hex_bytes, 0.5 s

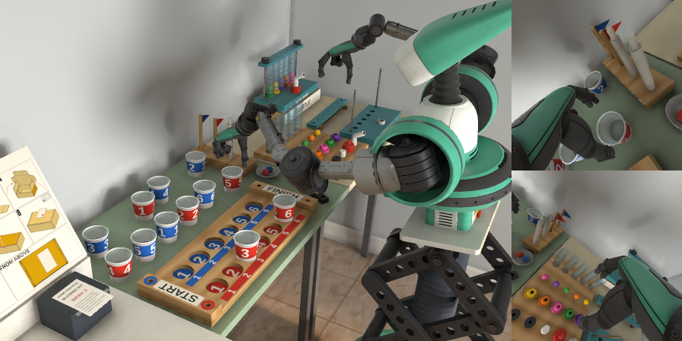R 280 689 1894, -6 100 3, -87 -6 49, 82, tips 15 -1 124, 24 95 125, 6 95 126, -10 41 66, -22 39 60. L -57 885 1664, -1 100 0, 80 1 -60, 83, tips 15 2 124, 24 -95 125, 6 -95 125, -10 -40 66, -21 -39 59. Base. Camera 998, 1 49 87, 100 -2 0

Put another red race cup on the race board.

80080080080D7FC8002528008008008008008008008008008008008008008008008037FA801800800800228800800800800800800800800800800800800800800800801803801
